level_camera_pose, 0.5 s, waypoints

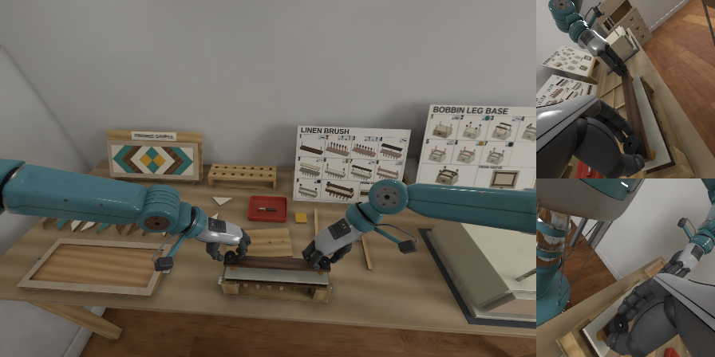R 139 499 246, 0 100 0, -98 0 -21, 30, tips 15 24 124, 22 70 125, 4 70 125. L -96 500 263, -1 100 0, -97 -1 -24, 31, tips 15 -24 124, 21 -70 126, 4 -70 126. Base. Camera 1423, 0 67 74, 100 0 0
R535625312500600500402500479030t500500500i500500500m500500500 L476625316499600500403499476031t500500500i500500500m500500500 B500500500

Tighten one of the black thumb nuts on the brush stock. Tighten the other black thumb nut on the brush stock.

R535625312500600500441500419030 L476625316499600500444500417031
